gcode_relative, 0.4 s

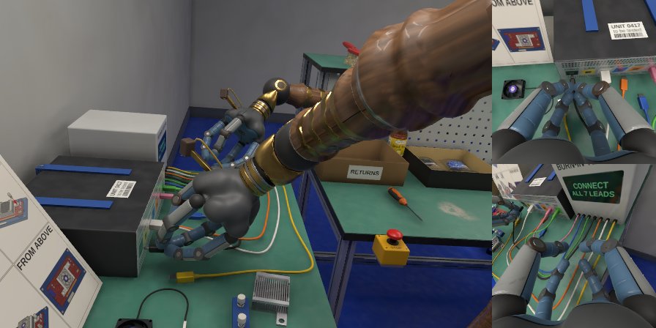R 672 -433 60, 63 54 -56, -18 -59 -78, 36, tips 0 -28 179, 28 0 179, 0 27 179, -27 0 179. L 771 -73 59, 70 -12 -71, 37 -78 50, 7, tips 0 13 179, 13 0 179, 0 -13 179, -13 0 179. Camera 745 492 454, -15 -91 -39, -99 13 8

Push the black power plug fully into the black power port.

T2 G91 G1 X2.2 Y-0.3 Z-0.1 A-0.1 B-0.3 C0.3 S0.0
T2 M100 (middle) -0.1 1.7 0.7
T2 M100 (ring) 0.1 0.4 -1.0
